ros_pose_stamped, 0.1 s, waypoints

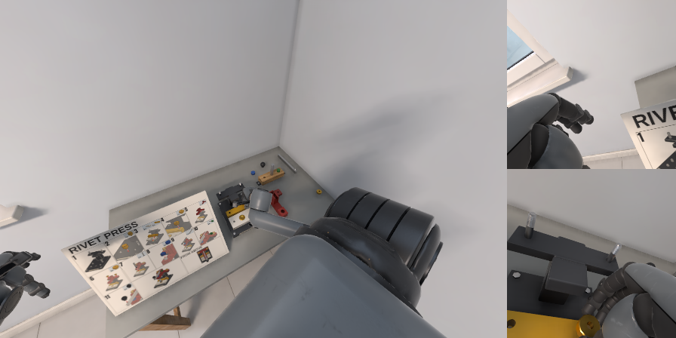R 445 -335 845, 12 14 -98, 79 -61 1, 20, tips 16 30 123, 25 68 124, 6 66 124, -13 41 65. L 557 266 1057, 0 -1 -100, -98 -18 0, 96, tips 17 13 122, 29 -106 123, 6 -107 125, -18 -107 121. Base. Head -44 47. Camera 108 -57 1547, 49 -48 -73, -70 -71 0
right_pose: {position: {x: 0.4451, y: -0.3348, z: 0.8452}, orientation: {x: -0.894, y: -0.439, z: -0.085, w: 0.038}}
right_gripper: {position: 0.0202}
right_thumb: {thumb_x: 0.0160, thumb_y: 0.0300, thumb_z: 0.1229}
right_index: {index_x: 0.0254, index_y: 0.0677, index_z: 0.1243}
right_middle: {middle_x: 0.0056, middle_y: 0.0658, middle_z: 0.1239}
right_ring: {ring_x: -0.0132, ring_y: 0.0406, ring_z: 0.0651}
left_pose: {position: {x: 0.5569, y: 0.2660, z: 1.0569}, orientation: {x: 0.769, y: -0.640, z: 0.006, w: 0.004}}
left_gripper: {position: 0.0960}
left_thumb: {thumb_x: 0.0169, thumb_y: 0.0127, thumb_z: 0.1219}
left_index: {index_x: 0.0291, index_y: -0.1060, index_z: 0.1235}
left_middle: {middle_x: 0.0056, middle_y: -0.1070, middle_z: 0.1246}
left_ring: {ring_x: -0.0180, ring_y: -0.1070, ring_z: 0.1210}
base: {forward: 0.0000, left: 0.0000, turn_left: 0.000}
head: {pan: -0.774, tilt: 0.814}

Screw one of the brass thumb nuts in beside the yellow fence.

right_pose: {position: {x: 0.4453, y: -0.3345, z: 0.8460}, orientation: {x: -0.917, y: -0.387, z: -0.091, w: 0.034}}
right_gripper: {position: 0.0032}
right_thumb: {thumb_x: 0.0210, thumb_y: 0.0620, thumb_z: 0.1099}
right_index: {index_x: 0.0245, index_y: 0.0511, index_z: 0.1184}
right_middle: {middle_x: 0.0056, middle_y: 0.0501, middle_z: 0.1170}
right_ring: {ring_x: -0.0132, ring_y: 0.0405, ring_z: 0.0620}
left_pose: {position: {x: 0.5567, y: 0.2669, z: 1.0569}, orientation: {x: 0.769, y: -0.640, z: 0.007, w: 0.004}}
left_thumb: {thumb_x: 0.0169, thumb_y: 0.0126, thumb_z: 0.1220}
left_middle: {middle_x: 0.0056, middle_y: -0.1069, middle_z: 0.1246}
